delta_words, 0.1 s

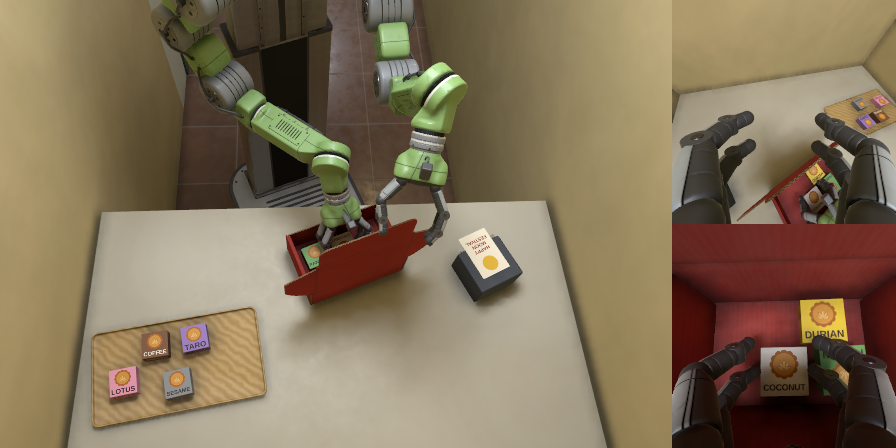R 85 1243 538, 18 88 -43, -92 0 -39, 63, tips 18 -39 146, 18 39 147, -18 35 146, -18 -36 146. L 172 899 424, -16 64 -75, -98 0 20, 68, tips 18 42 147, 18 -42 147, -18 -42 147, -18 42 147. Base. Camera 1288, 4 90 43, 100 -5 0

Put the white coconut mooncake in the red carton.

R up 1 near 1 open 1t500500500i500500500m500501500r500501500 L right 0 open 1t500500500i500500500m500500500r500500500
